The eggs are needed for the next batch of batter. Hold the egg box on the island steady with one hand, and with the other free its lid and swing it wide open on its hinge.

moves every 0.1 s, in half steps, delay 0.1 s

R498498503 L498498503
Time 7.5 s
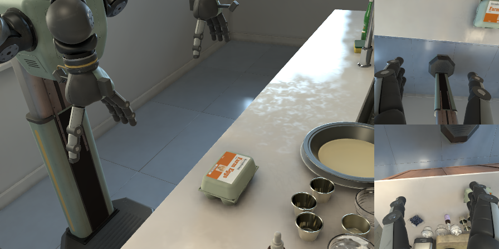C531 R446596403500600500554500584126t500425645i523574647m500574647r477574647e374517427 L507593512500600500446500416126t500576645i523426647m500426647r477426647e483508585

Li500498499r500498499
Li500490495r500490495
Li500486493r500486493
Li500480489r500480489
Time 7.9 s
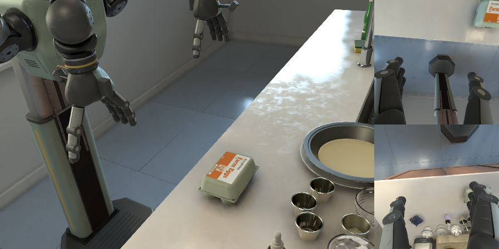C531 R445596403500600500554500584126t500425645i523574647m500574647r477574647e374517427 L507593512500600500446500416126t500576645i523425646m500426647r477425646e483508585

Li500485491r500485491
Li500487491r500487491
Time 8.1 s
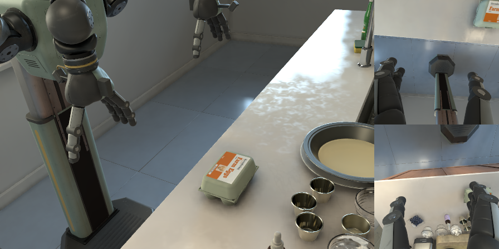C531 R445596403500600500554500584126t500425645i523574647m500574647r477574647e374517427 L507593512500600500446500416126t500576645i523413640m500426647r477413640e483508585

Li500490492r500490492
hold
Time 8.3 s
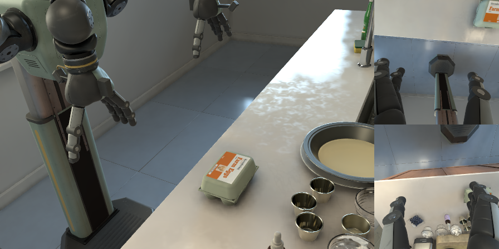C531 R445596403500600500554500584126t500425645i523574647m500574647r477574647e374517427 L507593512500600500446500416126t500576645i523404635m500426647r477404635e483508585

hold
R500502503 L500502503i500499499r500499499
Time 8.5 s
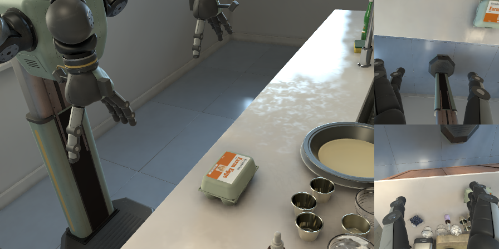C531 R445596403500600500554500584126t500425645i523574647m500574647r477574647e374517427 L507593512500600500446500416126t500576645i523399630m500426647r477399630e483508585

R500510503e509514502 L500512503e502514494
R498522503e507526501 L498524503e501528496
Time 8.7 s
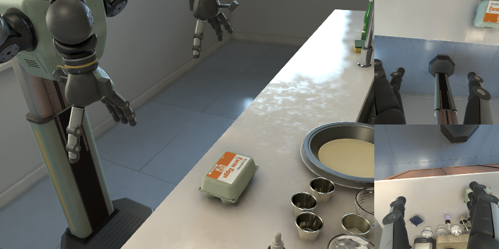C531 R445596403500600500554500584126t500425645i523574647m500574647r477574647e374517427 L507593512500600500446500416126t500576645i523397629m500426647r477397629e483508585

R498534503e506538502 L498534503e501538496
R499542502e507544501 L500542503e502544494
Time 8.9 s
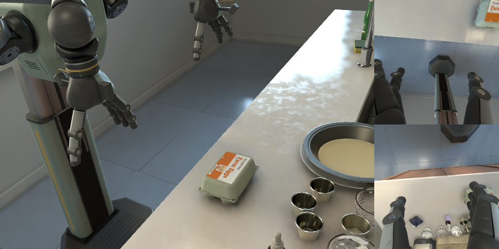C531 R445599403500600500554500584126t500425645i523574647m500574647r477574647e374519427 L507596512500600500446500416126t500576645i523398629m500426647r477398629e484511585

R500550503e507548498 L500550503e505548496
R499546504e507546498 L498548503e504546495
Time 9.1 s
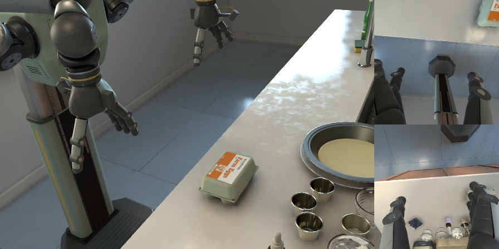C531 R445603403500600500554500584126t500425645i523574647m500574647r477574647e374524427 L507601512500600500446500416126t500576645i523398629m500426647r477398629e484516585

R498540503e506542499 L498542503e501544496
R498536503e506540502 L498538503e501542496
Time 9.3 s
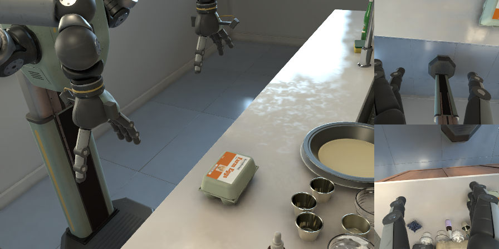C531 R446609403500600500554500584126t500425645i523574647m500574647r477574647e374529427 L507606512500600500446499416126t500576645i523398629m500426647r477398629e484521585

R498538503e507542501 L498538503e501544496
R499540504e507544501 L499540504e502544494
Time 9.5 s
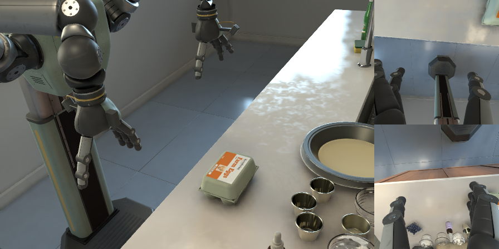C531 R445613403500600500554500584126t500425645i523574647m500574647r477574647e374533427 L507611512500600500446499416126t500576645i523398629m500426647r477398629e484525585

R500538503e507542501 L500540503e501542496
R499534502e507540501 L499536502e499540494
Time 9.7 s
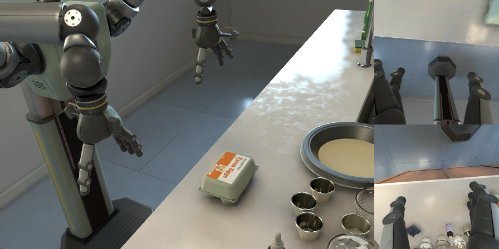C531 R445618404500600500554500584126t500425645i523574647m500574647r477574647e374538427 L507615512500600500446500416126t500576645i523398629m500426647r477398629e484530585

R499536502e506540502 L499536502e499540494
R498538503e506542502 L498538503e501542496
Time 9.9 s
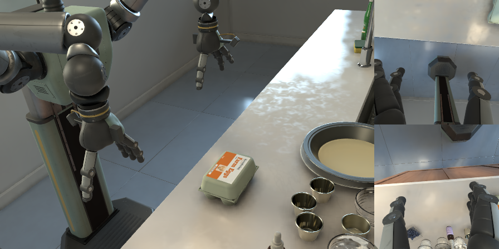C531 R446622403500600500554500584126t500425645i523574647m500574647r477574647e374542427 L507619512500600500446499416126t500576645i523398629m500426647r477398629e484534585

R498536503e507540501 L498536503e501542496
R498538503e507542501 L499538504e501542496
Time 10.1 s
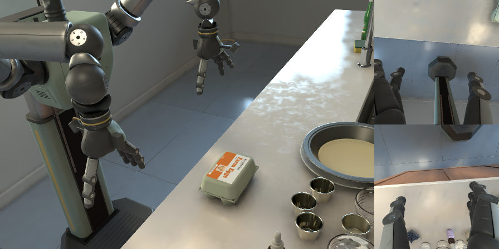C531 R446627403500600500554500584126t500425645i523574647m500574647r477574647e374546427 L507624512500600500446499416126t500576645i523398629m500426647r477398629e484538585

R500540503e507542501 L500540503e501544496
R500538503e507540501 L499538502e501542496
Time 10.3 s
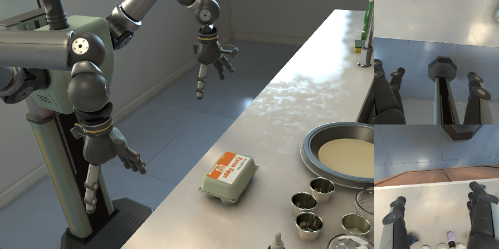C531 R445631403500600500554500584126t500425645i523574647m500574647r477574647e374551427 L507628512500600500446500416126t500576645i523398629m500426647r477398629e484543585

R499536502e507540501 L499538502e501540496
R498532503e506538502 L498532503e498538496
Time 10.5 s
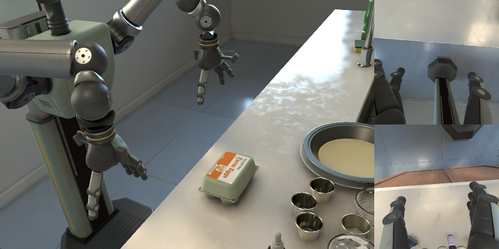C531 R446635403500600500554500584126t500425645i523574647m500574647r477574647e374555427 L507632512500600500446499416126t500576645i523398629m500426647r477398629e484547585

R498522503e506534505 L498522503e494534495
R498510503 L499510502
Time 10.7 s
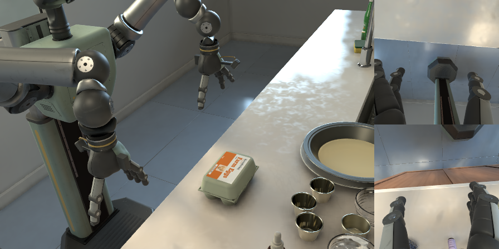C531 R446639403500600500554500584126t500425645i523574647m500574647r477574647e374559427 L507636512500600500446499416126t500576645i523398629m500426647r477398629e484551585

hold
hold
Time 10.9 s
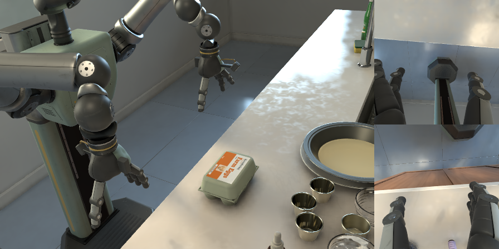C531 R445641403500600500554500584126t500425645i523574647m500574647r477574647e374562427 L507638512500600500446500416126t500576645i523398629m500426647r477398629e483553585

hold
hold
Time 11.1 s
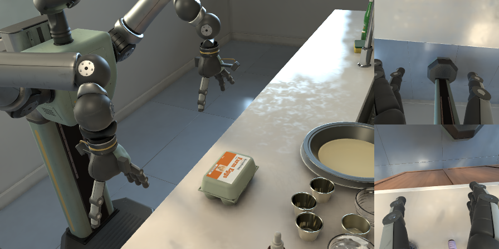C531 R445641403500600500554500584126t500425645i523574647m500574647r477574647e374562427 L507638512500600500446500416126t500576645i523398629m500426647r477398629e483553584

R502498504498498499500 L499500502498500499500
R509494515491490498500t500503500i500496500m500496500r500496500 L497500490494506495500t500496500m500504500
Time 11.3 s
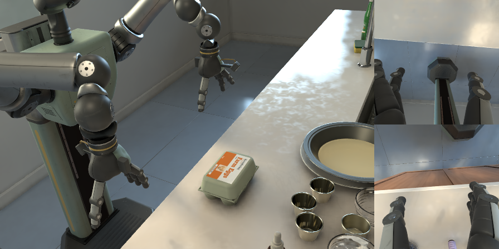C531 R445641403500600500554500584126t500425645i523574647m500574647r477574647e374562427 L507638512500600500446500416126t500576645i523398629m500426647r477398629e483553584

R518488526482478497500t500507500i500493500m500493500r500493500e502480517 L494498478487512490500t500493500m500507500
R528484539474468495500t500510500i500490500m500490500r500490500 L491498465482518484500t500490500m500510500
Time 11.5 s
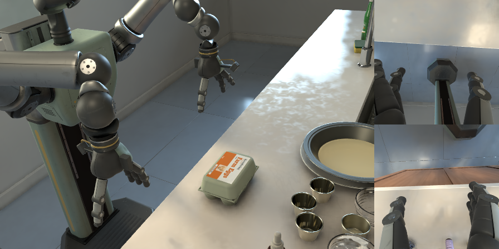C531 R447640405501600496549503587126t500426645i523571647m500571647r477571647e374561428 L507638510502600497444498417126t500573645i523398629m500428647r477398629e484553585

R533484546468462493500t500511500i500490500m500490500r500490500 L490500457478520480500t500489500m500510500
R536484548466458491500t500509499i500490499m500490499r500490499 L491500453475522480500t500491500m500511500
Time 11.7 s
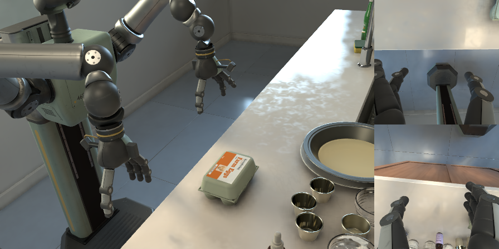C531 R450639409504599485537512592115t500433646i523565647m500565647r477565647e374558430 L506638505508599489438497422115t500567645i523398629m500435647r477398629e484554587

R537484547468458493500t500507499i500489499m500489499r500489499 L493502454475522480500t500492500m500511500
R536486545468460493500t500506500i500489500m500489500r500489500e510492510 L492504451476522479500t500494500m500511500
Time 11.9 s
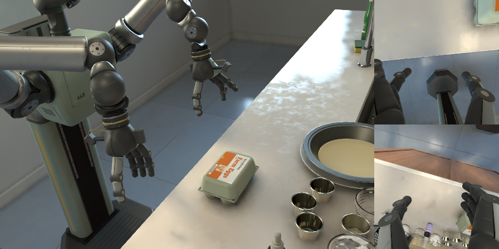C531 R454637414510596474523523595103t500438645i523558647m500558647r477558647e373555433 L505638500514597479431494427103t500562646i523398629m500441647r477398629e485554589

R537488547468458493500t500506500i500489500m500489500r500489500e511504499 L492506451476522479500t500494500m500511500
R537490544468458493500t500507500i500494500m500494500r500494500e515510494 L492508451475522480500t500494499m500511500
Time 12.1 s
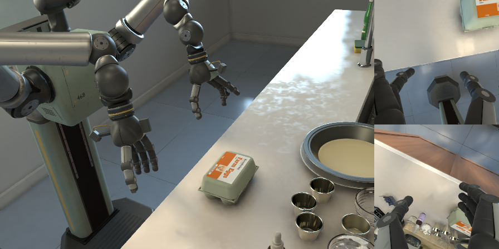C531 R458636417516593467513531594096t500440645i523553646m500553646r477553646e374553434 L505638495519594472427494432096t500559646i523398629m500446647r477398629e486555590

R535490543466458491500t500508500i500495500m500495500r500495500e518512493 L494510452475522480500t500493499m500511500
R537492544466458491500t500509500i500497500m500497500r500497500e520518490 L496512454476522479500t500492499m500511500
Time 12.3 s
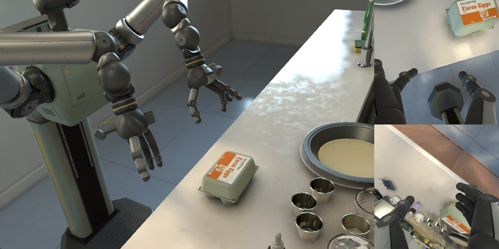C531 R463635423526586457495545589086t500444645i523548646m500548646r477548646e375554434 L504639488524588459420494441084t500555646i523398629m500454647r477398629e487557591

R537492544468458493500t500501500i500498500m500498500r500498500e526524490 L496514454474524478500t500491500m500505500
R537496541468460493500t500510500i500492500m500492500r500492500e528528486 L496516454475524480500t500491500m500505500
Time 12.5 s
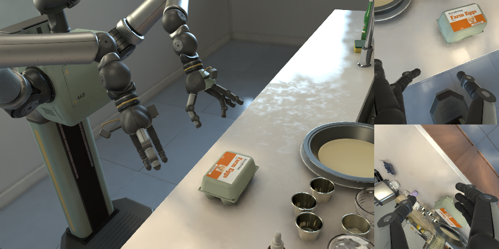C531 R466634427534581453486554583081t500448645i523546647m500546647r477546647e377556433 L504640484526584452416495446076t500552645i523398629m500459647r477398629e489559591

R538500542468460493500t500501500i500499500m500499500r500499500e531532483 L497520455475522480500t500491500
R539506541466458491500t500504499e533538483 L497524455474522478500t500491500
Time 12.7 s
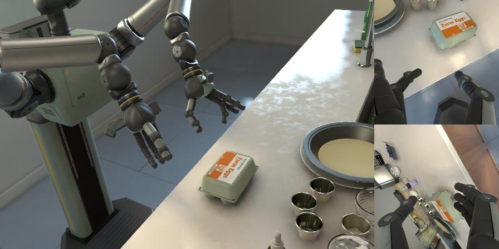C531 R472633432546572449473567570075t500451645i523543647m500543647r477543647e379558432 L504642477528575439410498456067t500546645i523398629m500462647r477398629e491562591

R540512536466458491500t500505500i500499500m500499500r500499500e530540480 L499528459476522479500t500499500m500506499
R536520528468460493500t500502500i500501500m500501500r500501500e523538483 L499530462476522482500t500490499i500504504m500519496r500504504
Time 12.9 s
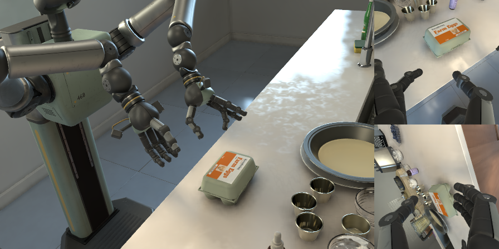C531 R475634435554567448467573560074t500452645i523543647m500543647r477543647e383562430 L504644473529568433408501462062t500543645i523398629m500463647r477398629e494566591

R530526520472466494500t500501500e513526487 L500530467478520483500t500498500i500499500m500499500r500499500
R520530510476470494500e501524486 L503528477481516485500t500497500
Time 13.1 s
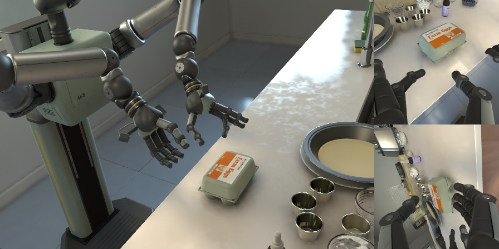C531 R481637439565557450460582541071t500454645i523543647m500543647r477543647e386566428 L504648467527558423405506471049t500539645i523399630m500473645r477399630e497571591

R512526504482476497500e492528478 L501520486486512489500
R503514500490488497500 L499510494492508494500
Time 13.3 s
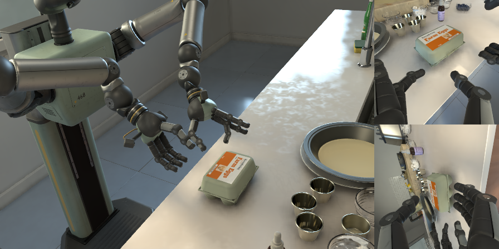C531 R483639440570553452458585533072t500454645i523544647m500544647r477544647e386568427 L505650465526553420404508474053t500538645i523398630m500468646r477398630e500576591

L497502498
R498498503 L499498502
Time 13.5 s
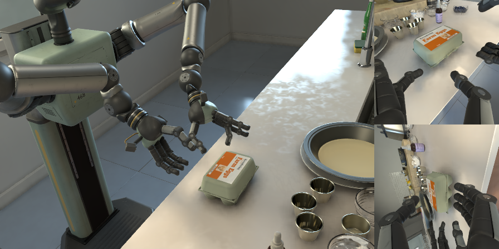C531 R484641440573550454458587526072t500454645i523544647m500544647r477544647e385570425 L505651464525550417403511477057t500538645i523398630m500464647r477398630e501579591

hold
hold
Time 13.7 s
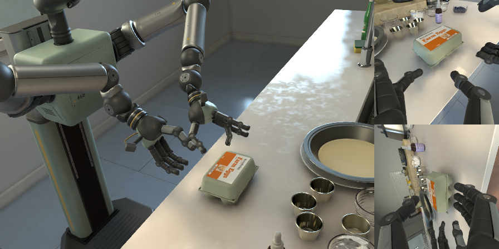C531 R484641440573550454458587526072t500454645i523544647m500544647r477544647e385570425 L505651464525550417403510477057t500538645i523398630m500464647r477398630e501579591

hold
L497498500
R498496503
hold
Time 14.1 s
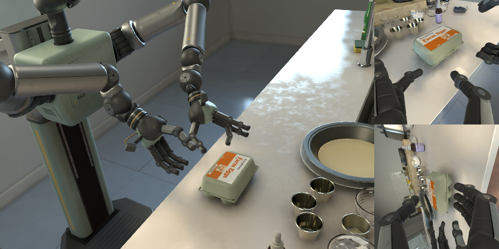C531 R484641440573550454458587527072t500454645i523544647m500544647r477544647e385570425 L505651464525550417403510477057t500538645i523398630m500464647r477398630e501579592

R498498503500498500500
hold
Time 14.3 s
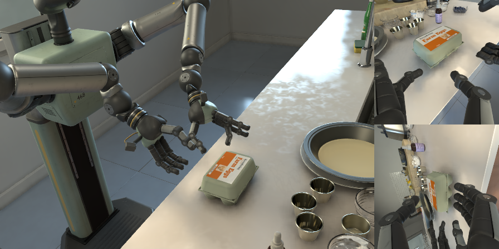C531 R484641440573550454458587526072t500454645i523544647m500544647r477544647e385570425 L505651464525550417403510477057t500538645i523398630m500464647r477398630e501579591

R497498500
R502500501 L501504496
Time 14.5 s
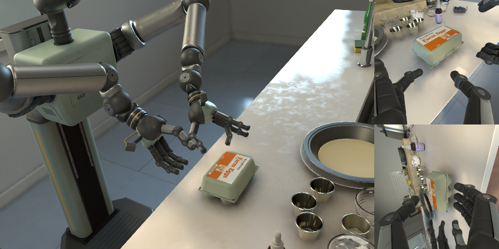C531 R483641440574550454458587526072t500454645i523544647m500544647r477544647e385570425 L505651464525550417403510477057t500538645i523398630m500464647r477398630e501579591

R507504501 L510516487
R514508498 L517526478
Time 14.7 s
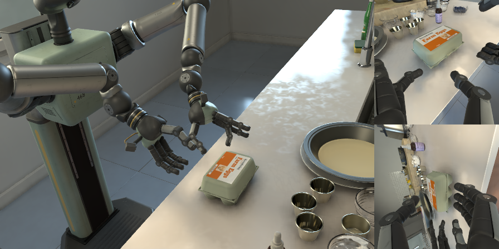C531 R484641440574550454458587526072t500454645i523544647m500544647r477544647e385570425 L505652463525550417403510477057t500538645i523398630m500464647r477398630e501579591

R518512496 L519528472
R521514496 L519526469
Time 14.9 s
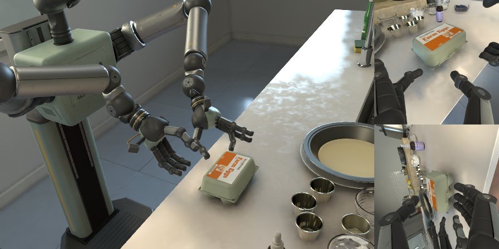C531 R486642439574550454458587526072t500454645i523544647m500544647r477544647e386571425 L507656461525550417403510477057t500538645i523398630m500464647r477398630e502582588

R521514499 L518524463
R520514498e520522498 L517518465
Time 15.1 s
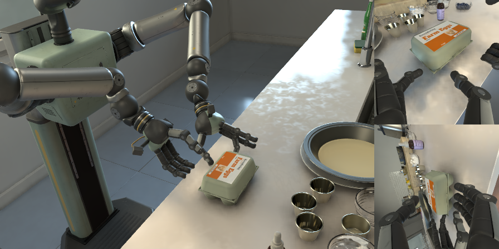C531 R488644439574550454458587526072t500454645i523544647m500544647r477544647e388572425 L510659457525550417403510477057t500538645i523398630m500464647r477398630e502584585

R521514496e518530493 L510510470
R521512496e516532492 L507502475
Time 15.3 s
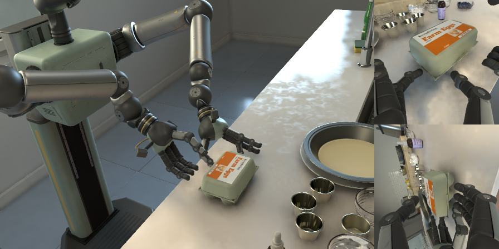C531 R491646439573550454457587526072t500454645i523544647m500544647r477544647e390574425 L512661453525550417403510477057t500538645i523398630m500464647r477398630e502586581

R518510499500500500500e516532492 L503500482
R513508500e512526494 L503498490t500497500m500504500
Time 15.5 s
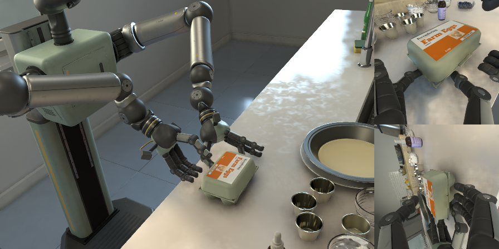C531 R493647438573550454458587526072t500454645i523544647m500544647r477544647e391577424 L512661451525550417403510477057t500538645i523398630m500464647r477398630e502587578

R510506500e508518496 Lt500495500m500505500
R507504501e507514498 Lm500505500
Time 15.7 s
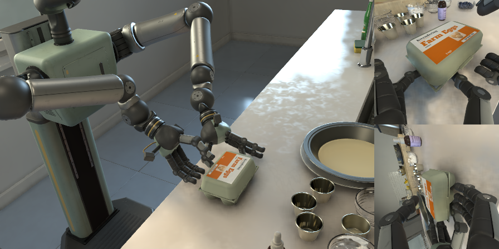C531 R495648438573550454457586526072t500454645i523544647m500544647r477544647e392579424 L513661449525550417403510477057t500538645i523398630m500464647r477398630e502588577

Re504510498 Lt500495500m500505500
Lt500495500m500505500
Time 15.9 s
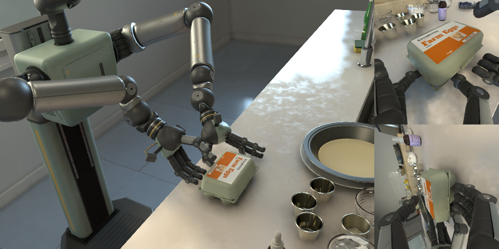C531 R496649438573550454457587527072t500454645i523544647m500544647r477544647e393581423 L513661449525550417403510477051t500535645i523398630m500466647r477398630e502588577

Lt500500499m500505500
Lt500498499m500503499
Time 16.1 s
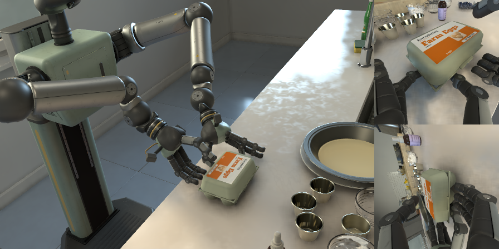C531 R496649438573550454457587526072t500454645i523544647m500544647r477544647e393581423 L513661449525550417403510477049t500534645i523398630m500467647r477398630e502588577

R503498500500502500500 Lt500495499i500501501m500507498r500501501
R511498496e511522496 Lt500493499i500505504m500509498r500505504
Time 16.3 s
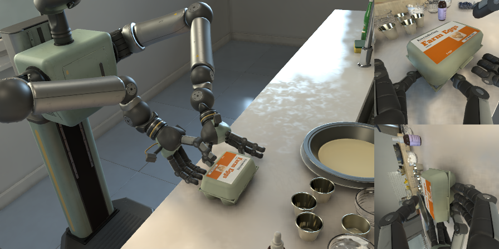C531 R496649438573550454458587527072t500454645i523544647m500544647r477544647e393581423 L513661449525550417403510477048t500534645i523398630m500468647r477398630e502588577

R514498495500502500500e506524492 Lt500493499i500508506m500509498r500508506
R509498495e505514496 Lt500493499i500507506r500507506
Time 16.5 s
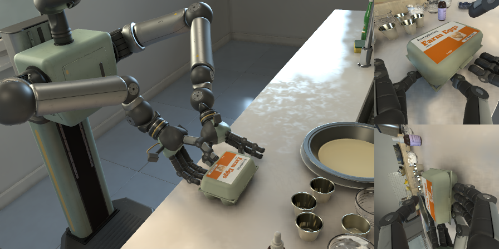C531 R497649437573550453458586527072t500454645i523544647m500544647r477544647e394582423 L513661449525550417403510477046t500533645i523401632m500470646r477401632e502588577

R505492496 Li500506505r500506505
R503488500 Li500507504r500507504
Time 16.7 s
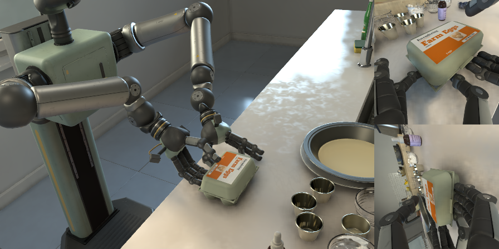C531 R499649436573550453458586527072t500454645i523544647m500544647r477544647e394584423 L513661449525550417403510477045t500532645i523405636m500470646r477405636e502588577

R502484501 Li500505503r500505503
R502480501
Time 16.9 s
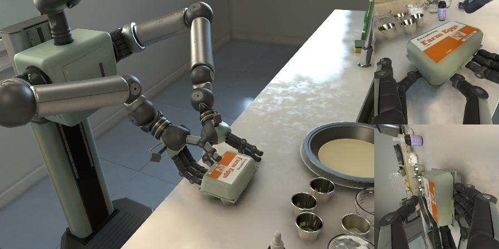C531 R499648436573550453458586527072t500454645i523544647m500544647r477544647e394584423 L513661449525550417403510477045t500532645i523410639m500470646r477410639e502588577

R503476500 Li500506503r500506503
R504472498
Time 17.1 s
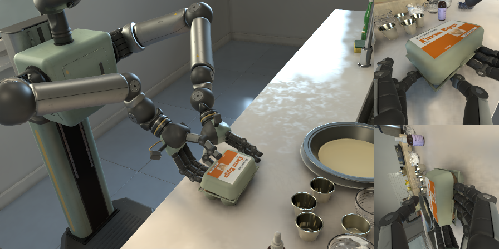C531 R499646436573550453458587527073t500454645i523544647m500544647r477544647e394582423 L513661449525550417403510477045t500532645i523411639m500470646r477411639e502588577

R505468496 Li500507504r500507504
R509460495 Li500505503r500505503
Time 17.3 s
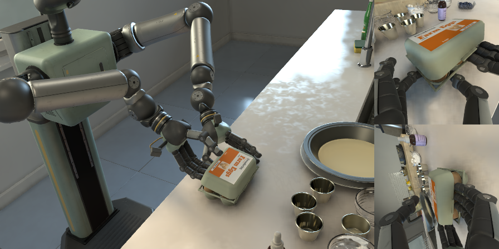C531 R500643435573550453458587527073t500454645i523544647m500544647r477544647e393581423 L513661449525550417403510477045t500532645i523416642m500470646r477416642e502588577

R511456493e496492502
R515454491500500497500
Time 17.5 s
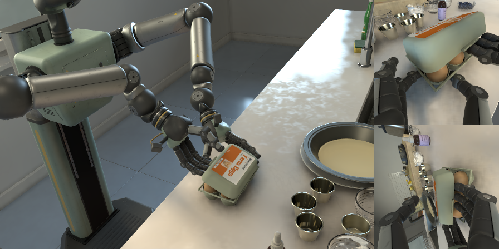C531 R501638434573550453458587527073t500454645i523544647m500544647r477544647e393579424 L513661449525550417403510477045t500532645i523418644m500470646r477418644e502588577

R520454488496498495500
R524452486495496491500
